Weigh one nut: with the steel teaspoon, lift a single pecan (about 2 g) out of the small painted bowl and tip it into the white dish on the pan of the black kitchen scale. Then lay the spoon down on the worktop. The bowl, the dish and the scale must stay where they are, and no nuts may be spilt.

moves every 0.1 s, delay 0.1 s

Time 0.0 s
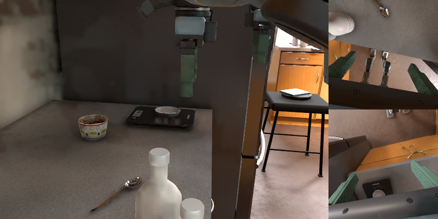C518 R568535462500600500484500401110e629481509 L515538392500600500516500599110e538498320

hold
R500496500 L500496500e497505501
R501488500500500501500e501492502 L501487500500500501500e493511503
R501479500e502484502 L502478500e494510505
R501474500500500501500e503478500 L501473500500500501500e497504508
R501474500e503476498 L501474500e500501510
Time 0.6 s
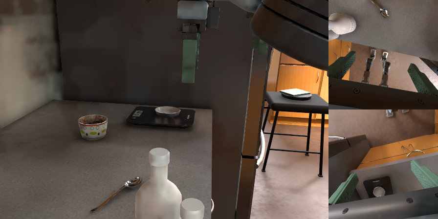C518 R568528462499600500484500401110e630477509 L515530392499600501516499599110e536500321

R501478500e502476497 L500478500e502501511
R499485500500500499500e500476497 L499487500e504502510
R497495500e497482497 L498499501500500498500e505502506
R497503500500500499500 L497505500e502502502
hold
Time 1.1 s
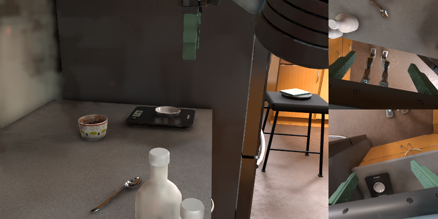C518 R568520462500600500484500401110e631464508 L515523392500600501516499599110e538501326

hold
R501497500
R501498500500500500460 L502498500500500500460
R502499500500500500460 L500501500499501500460
R503500500500500500460 L498503500499504500460e501497499
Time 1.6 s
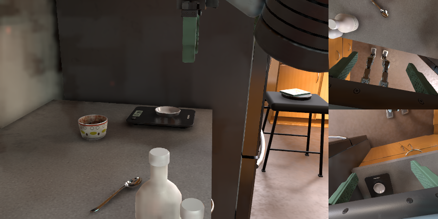C518 R568520462500600500484500401103e630464508 L515523392500600501516499599095e538501326

R506499499500500500460 L497505500499507500460e501494498
R510498498500500500460 L495507499499509500460e501493498
R514498498500500500473 L493511498498513499471e501494499
R517498498 L492512497497516499500e501493501
R518499498 L491514498497517499500e501495501
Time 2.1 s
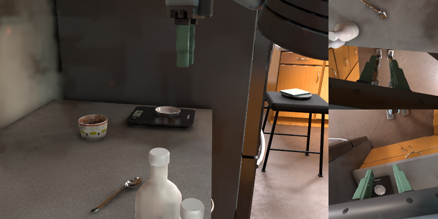C518 R572520461500600500484500401040e633465509 L512527392501600498531502595030e538499325

R518498497 L491514498498517499500e501495502
R518498497 L491515498497517499500e502495502
R518498497 L490514497497518499500e502494504
R519499498 L491515497497518499500e501497503
R518497498 L491513498498517499500e500499504
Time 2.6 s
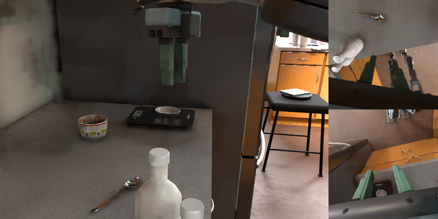C518 R583519460500600500484500401040e640468511 L507536390501600491564506577030e539496327

R518498497 L490515498497517499500e499504506
R518498497 L490514498497518499500
R518498498 L490515498497518499500
R518498497 L491515498497517499500
R518498497 L491515498497517499500
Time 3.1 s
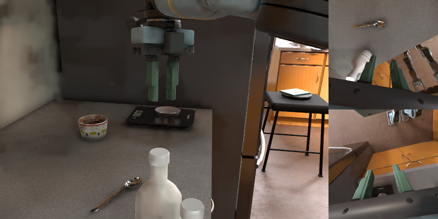C518 R593518458500600500484500401040e646472514 L501545389499599485586508551030e539499330

R518498498 L490515498497518499500
R516499498 L490515498497517499500
R514499498 L490514498497517499500
R511499499 L490514498497518499500
R507499499 L490515498497518499500
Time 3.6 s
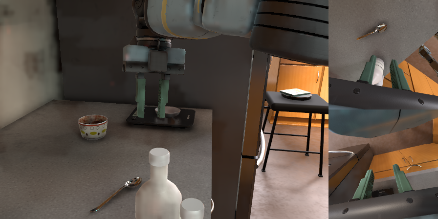C518 R602517457500600500484500401040e650475515 L496553388496598481598508519030e538503333

L490515498497517499500e501504504
R501500499 L490515498498517499500
L490514499498518499500
R500500500 L490515498497518499500
L490514498497517499500
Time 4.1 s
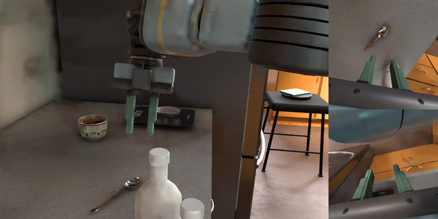C518 R604517456500600500484500401040e651476515 L490561387491597478599506485030e538507335

L490515499497517499500
L490515498497517499500
L490514499497517499500
L490516499497516499500
L492518499498515499500
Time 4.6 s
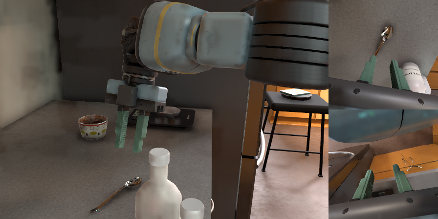C518 R603517456500600500484500401040e651476515 L485569387485596476588502453030e538511337

L494518499498512500500
L495517499499508500500
L497514500500504500500
L499511500
L500506500
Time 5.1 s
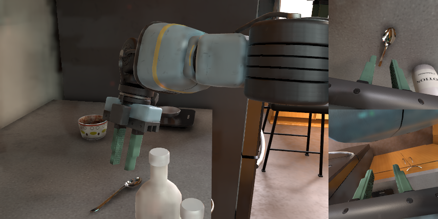C518 R603517456500600500484500401040e651476515 L482579386482596477580500439030e538517338

hold
hold
L500500500500500500488
L500503499
L500507498
L499511497499501500500
